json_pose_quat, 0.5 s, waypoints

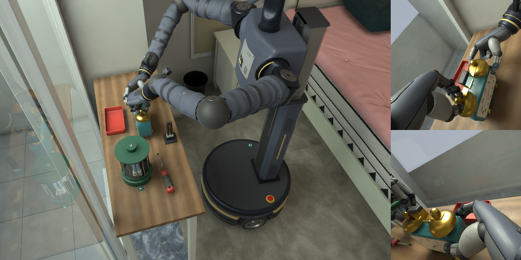R 566 -68 88, -9 88 -46, 99 11 0, 52, tips 16 13 124, 24 80 125, 7 80 125, -10 43 56, -22 42 51. L 554 51 156, 0 0 -100, -83 56 0, 10, tips 15 -33 124, 24 -58 126, 6 -59 125, -10 -42 56, -22 -42 51. Base. Camera 517 990 1124, -13 -63 -77, -98 18 1
{"right": {"position": [0.566, -0.068, 0.088], "rotation": [0.385, -0.573, -0.636, -0.346], "gripper": 0.052, "thumb": [0.016, 0.013, 0.124], "index": [0.024, 0.080, 0.125], "middle": [0.007, 0.080, 0.125], "ring": [-0.010, 0.043, 0.056], "little": [-0.022, 0.042, 0.051]}, "left": {"position": [0.554, 0.051, 0.156], "rotation": [0.002, 0.469, -0.883, 0.001], "gripper": 0.010, "thumb": [0.015, -0.033, 0.124], "index": [0.024, -0.058, 0.126], "middle": [0.006, -0.059, 0.125], "ring": [-0.010, -0.042, 0.056], "little": [-0.022, -0.042, 0.051]}, "base": [0.000, 0.000, 0.000]}

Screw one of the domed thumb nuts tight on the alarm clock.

{"right": {"position": [0.567, -0.068, 0.087], "gripper": 0.038, "thumb": [0.016, 0.042, 0.118], "index": [0.023, 0.066, 0.123], "middle": [0.005, 0.065, 0.122]}, "left": {"position": [0.556, 0.050, 0.156], "rotation": [0.003, 0.832, -0.554, -0.002], "gripper": 0.023, "thumb": [0.016, -0.028, 0.125], "index": [0.023, -0.066, 0.126], "middle": [0.006, -0.064, 0.125], "ring": [-0.010, -0.041, 0.060], "little": [-0.021, -0.040, 0.055]}}
